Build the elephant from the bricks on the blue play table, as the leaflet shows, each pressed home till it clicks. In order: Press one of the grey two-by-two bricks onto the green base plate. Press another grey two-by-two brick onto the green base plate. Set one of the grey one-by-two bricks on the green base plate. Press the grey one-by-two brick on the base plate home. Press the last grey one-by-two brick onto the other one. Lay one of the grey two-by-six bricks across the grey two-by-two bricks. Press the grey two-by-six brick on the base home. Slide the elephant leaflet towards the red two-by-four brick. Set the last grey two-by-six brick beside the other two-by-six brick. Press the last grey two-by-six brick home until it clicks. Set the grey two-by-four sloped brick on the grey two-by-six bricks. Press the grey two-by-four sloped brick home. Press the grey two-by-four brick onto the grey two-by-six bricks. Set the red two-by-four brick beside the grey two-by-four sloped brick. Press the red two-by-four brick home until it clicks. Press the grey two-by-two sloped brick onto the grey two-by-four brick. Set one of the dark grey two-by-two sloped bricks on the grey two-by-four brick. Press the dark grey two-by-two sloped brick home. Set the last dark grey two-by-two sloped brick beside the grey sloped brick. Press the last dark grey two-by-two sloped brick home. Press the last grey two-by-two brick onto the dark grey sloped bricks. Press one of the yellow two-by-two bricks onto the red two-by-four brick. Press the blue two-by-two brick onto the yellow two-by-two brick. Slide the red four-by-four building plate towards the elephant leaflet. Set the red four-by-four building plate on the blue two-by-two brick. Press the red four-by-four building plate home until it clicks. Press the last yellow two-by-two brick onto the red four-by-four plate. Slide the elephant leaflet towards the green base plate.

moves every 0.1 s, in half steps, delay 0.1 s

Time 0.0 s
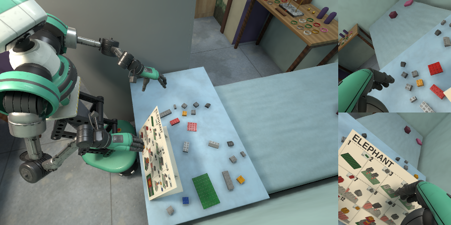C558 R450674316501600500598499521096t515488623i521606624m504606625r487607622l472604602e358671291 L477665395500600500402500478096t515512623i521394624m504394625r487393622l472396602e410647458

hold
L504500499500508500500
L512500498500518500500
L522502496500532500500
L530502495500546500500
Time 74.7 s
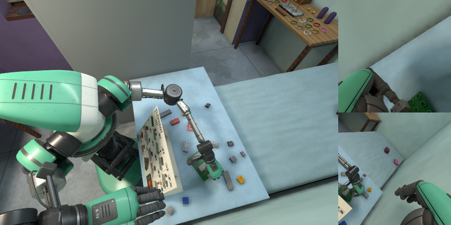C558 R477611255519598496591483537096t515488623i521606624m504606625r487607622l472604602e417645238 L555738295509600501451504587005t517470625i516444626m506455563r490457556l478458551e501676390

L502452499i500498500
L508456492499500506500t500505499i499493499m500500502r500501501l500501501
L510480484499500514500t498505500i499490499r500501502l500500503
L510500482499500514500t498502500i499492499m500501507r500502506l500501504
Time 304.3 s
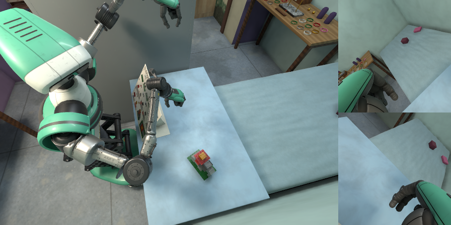C558 R500669372488599495592513537041t515520624i523574625m506576625r490540566l478539559e469651284 L502600432512599502401512496013t515473624i515433625m507457574r490460566l479461560e418608468

R423498607497508506500e523470600
R422500605497510506500e517444597
R424500604499510505500e509432592
R430504594500508504500e500446588
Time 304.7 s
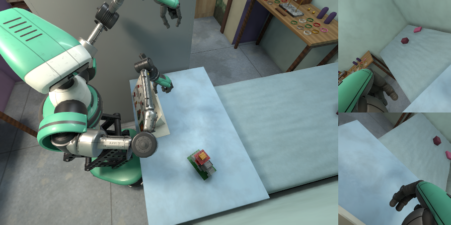C558 R484669394483598494593518531044t515517625i523576625m506576626r490540567l478539559e474645305 L502600432512599502401512496013t515473624i515433625m507457574r490460566l479461560e418607468

R442506580500506504500e494458577
R459512556500504504500e493470555
R475518533e495484531
R489512513501502502500
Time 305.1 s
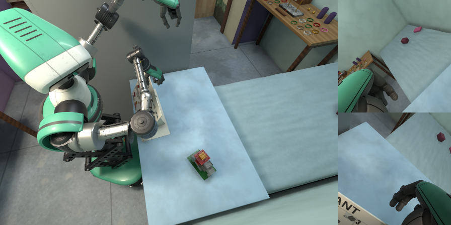C558 R474670408480598494594521527044t515517625i523576625m506576626r490540567l478539559e474636321 L502600432512599502401512496013t515473624i515433625m507457574r490460566l479461560e418608468

hold
R498500501
hold
R500502500t500504500i500498501m500496500
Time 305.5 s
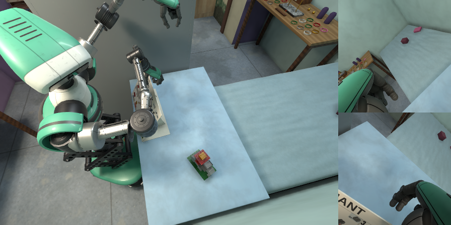C558 R473672410480598494594521526044t515517625i523576625m506576626r490540567l478539559e474635323 L502600432512599502401512496013t515473624i515433625m507457574r490460566l479461560e418608468

R496514498t500506500i500496501m500494500
R494528497t500506500i500496500
R492534498t500505500i500494500m500494500
R494532497t500505500i500494500m500494500
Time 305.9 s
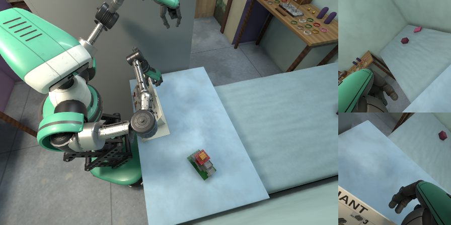C558 R472676410480598494594521527034t515523625i523572626m506571626r490540567l478539559e474636323 L502600432512599502401512496013t515473624i515433625m507457574r490460566l479461560e418608468

R495524499t500505500i500495500m500494500
R495518499t500505500i500494500m500494500
Rt500505500i500494500m500494500
R500502500t500505500i500494500m500494500
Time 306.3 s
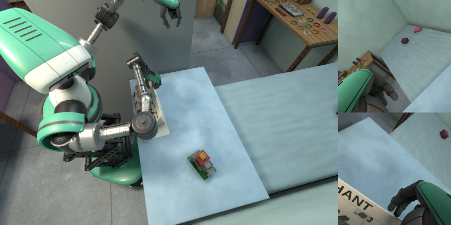C558 R471681409480598494594521527021t515529625i523565626m506563626r490540567l478539559e474639322 L502600432512599502401512496013t515473624i515433625m507457574r490460566l479461560e418608468

Rt500505500i500494500m500494500
Rt500505500i500494500m500494500
Rt500505500i500494500m500494500
Rt500506499i500493499m500494499
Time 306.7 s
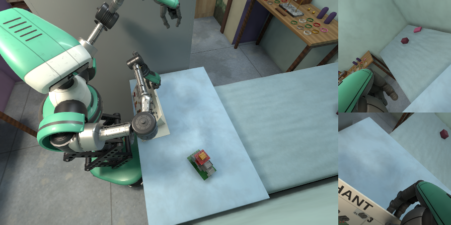C558 R471681409480598494594521527008t515534625i523558626m506556626r490540567l478539559e474639322 L502600432512599502401512496013t515473624i515433625m507457574r490460566l479461560e418608468

Rt500506499i500493499m500495499
Rt500502499i500498499m500499499
Rt501510496i499496498m500495497r500500498
Rt502519493i498492497m499491495r500500497l501500497
Rt503524490i497489496m499488494
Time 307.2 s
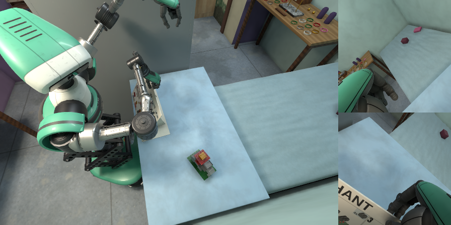C558 R471681409480598494594521527000t515537624i524553625m506553625r490540566l478539559e474639322 L502600432512599502401512496013t515473624i515433625m507457574r490460566l479461560e418608468

Rt502522491r500500497
Ri497489495r500500497l501500498
Rm498488493l501500498
R500498496r500500497l500500498
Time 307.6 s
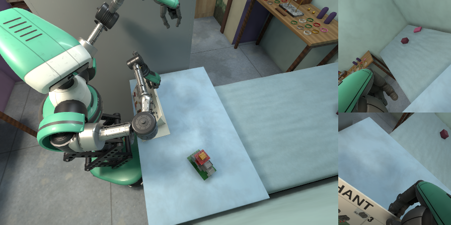C558 R471681409480598494594521527000t515539624i522552625m507552625r490540562l479539556e474639322 L502600432512599502401512496013t515473624i515433625m507457574r490460566l479461560e418608468

R503498482500496500500t503522491r500500497l500500498
R508498463500492500500
R514498444500490500500i499489495r500501497l500501498
R517498430499488498500e503500422
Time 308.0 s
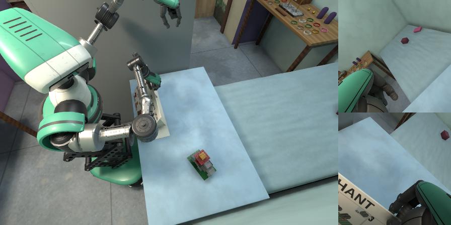C558 R472681406480598494593521529000t514540624i522553625m502552625r490540559l479540553e474640318 L502600432512599502401512496013t515473624i515433625m507457574r490460566l479461560e418608468

R520498419499484498500e499500410
R522498414500484500500e492502403
R521500412500484500500t500521491i497486494m503490495r499501499l500501499
R522498411500484500500
